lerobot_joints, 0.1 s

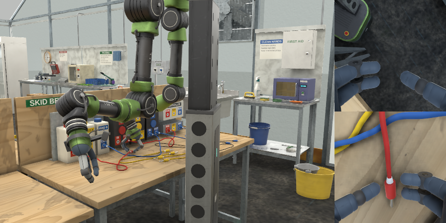R joints 9 -5 79 -8 -104 -15, 365 -274 11, 16 1 -99, 98 11 16, 27, tips 0 -22 130, 12 22 130, -12 22 131. L joints 75 -1 104 -35 -80 -146, 97 621 203, -24 -11 -97, -42 91 0, 27, tips 0 23 130, 12 -22 131, -12 -21 131. Torso joints 830. Base. Camera -368 1404 546, 29 -95 -16, -96 -29 0
{"right_j1.pos": 8.8, "right_j2.pos": -5.1, "right_j3.pos": 78.9, "right_j4.pos": -8.0, "right_j5.pos": -103.6, "right_j6.pos": -14.7, "right_grip.pos": 22, "right_thumb_x.pos": 0.0, "right_thumb_y.pos": -22.4, "right_thumb_z.pos": 129.8, "right_index_x.pos": 11.5, "right_index_y.pos": 21.8, "right_index_z.pos": 130.4, "right_middle_x.pos": -11.5, "right_middle_y.pos": 22.1, "right_middle_z.pos": 130.5, "left_j1.pos": 74.7, "left_j2.pos": -0.9, "left_j3.pos": 104.5, "left_j4.pos": -35.1, "left_j5.pos": -79.7, "left_j6.pos": -146.4, "left_grip.pos": 21, "left_thumb_x.pos": 0.0, "left_thumb_y.pos": 22.6, "left_thumb_z.pos": 129.8, "left_index_x.pos": 11.5, "left_index_y.pos": -21.8, "left_index_z.pos": 130.8, "left_middle_x.pos": -11.5, "left_middle_y.pos": -21.3, "left_middle_z.pos": 130.9, "t1.pos": 829.6, "forward.pos": 0.0, "left.pos": 0.0, "turn_left.pos": 0.0}

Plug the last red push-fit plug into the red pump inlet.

{"right_j1.pos": 8.7, "right_j2.pos": -4.7, "right_j3.pos": 77.3, "right_j4.pos": -8.1, "right_j5.pos": -102.5, "right_j6.pos": -14.8, "right_grip.pos": 22, "right_thumb_x.pos": 0.0, "right_thumb_y.pos": -22.3, "right_thumb_z.pos": 129.9, "right_index_x.pos": 11.5, "right_index_y.pos": 21.5, "right_index_z.pos": 130.3, "right_middle_x.pos": -11.5, "right_middle_y.pos": 21.8, "right_middle_z.pos": 130.4, "left_j1.pos": 74.7, "left_j2.pos": -0.9, "left_j3.pos": 104.5, "left_j4.pos": -35.1, "left_j5.pos": -79.7, "left_j6.pos": -146.4, "left_grip.pos": 22, "left_thumb_x.pos": 0.0, "left_thumb_y.pos": 22.5, "left_thumb_z.pos": 130.0, "left_index_x.pos": 11.5, "left_index_y.pos": -22.1, "left_index_z.pos": 130.4, "left_middle_x.pos": -11.5, "left_middle_y.pos": -21.4, "left_middle_z.pos": 131.2, "t1.pos": 829.6, "forward.pos": 0.0, "left.pos": -0.1, "turn_left.pos": 0.0}
